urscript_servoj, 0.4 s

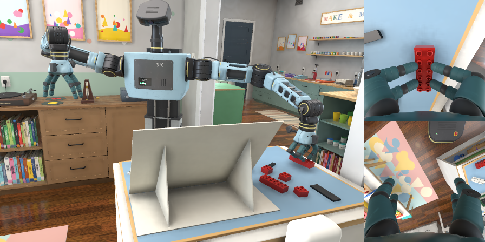R joints 125 64 -108 110 -71 98 135, 426 -279 274, 0 0 -100, 0 100 0, 112, tips 19 -66 131, 19 66 131, -19 66 131, -19 -66 131. L joints 96 97 -116 68 -83 71 99, 299 681 36, 0 0 -100, -63 77 0, 20, tips 19 18 109, 19 -18 109, -19 -18 109, -19 18 109. Torso joints 708. Base. Camera 1323 350 460, -95 -16 -27, -17 98 3
servoj([2.1834, 1.1214, -1.8801, 1.9179, -1.2437, 1.7166, 2.3504]) # right
rq_move(0) # right
set_thumb([0.019, -0.066, 0.131]) # right
set_index([0.019, 0.066, 0.131]) # right
set_middle([-0.019, 0.066, 0.131]) # right
set_ring([-0.019, -0.066, 0.131]) # right
servoj([1.6766, 1.6996, -2.0275, 1.1919, -1.4512, 1.2350, 1.7308]) # left
rq_move(210) # left
set_thumb([0.019, 0.018, 0.109]) # left
set_index([0.019, -0.018, 0.109]) # left
set_middle([-0.019, -0.018, 0.109]) # left
set_ring([-0.019, 0.018, 0.109]) # left
set_torso([0.708])
set_base([0.000, 0.000, 0.0000])

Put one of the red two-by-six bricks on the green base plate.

servoj([1.6825, 1.7105, -1.9993, 1.2020, -1.4697, 1.2659, 1.7347]) # left
rq_move(244) # left
set_thumb([0.019, 0.013, 0.106]) # left
set_index([0.019, -0.011, 0.105]) # left
set_middle([-0.019, -0.010, 0.104]) # left
set_ring([-0.019, 0.010, 0.104]) # left
